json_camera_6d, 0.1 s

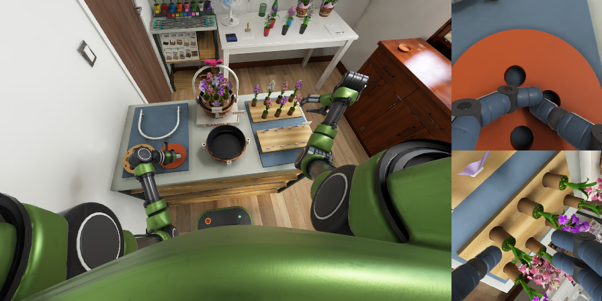R 434 -236 813, -50 -3 87, -75 -48 -45, 46, tips 0 -32 145, 12 31 147, -12 31 147. L -298 23 854, -6 -6 100, 99 10 7, 6, tips 0 11 141, 12 4 137, -12 -30 147. Base. Camera 804, 0 -45 -89
{"right": {"position": [0.434, -0.236, 0.813], "rotation": [-0.428, 0.878, -0.215, -0.754, -0.478, -0.450], "gripper": 0.046, "thumb": [0.000, -0.032, 0.145], "index": [0.012, 0.031, 0.147], "middle": [-0.012, 0.031, 0.147]}, "left": {"position": [-0.298, 0.023, 0.854], "rotation": [0.103, -0.993, -0.053, 0.993, 0.099, 0.069], "gripper": 0.006, "thumb": [0.000, 0.011, 0.141], "index": [0.012, 0.004, 0.137], "middle": [-0.012, -0.030, 0.147]}, "base": [0.000, 0.000, 0.000]}

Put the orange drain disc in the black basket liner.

{"right": {"position": [0.433, -0.236, 0.813], "rotation": [-0.428, 0.877, -0.217, -0.754, -0.479, -0.450], "gripper": 0.046, "thumb": [0.000, -0.032, 0.146], "index": [0.012, 0.031, 0.147], "middle": [-0.012, 0.031, 0.147]}, "left": {"position": [-0.297, 0.015, 0.839], "rotation": [0.099, -0.994, -0.051, 0.993, 0.096, 0.068], "gripper": 0.000, "thumb": [0.000, -0.015, 0.125], "index": [0.012, 0.008, 0.135], "middle": [-0.012, 0.007, 0.133]}, "base": [0.000, 0.000, 0.000]}
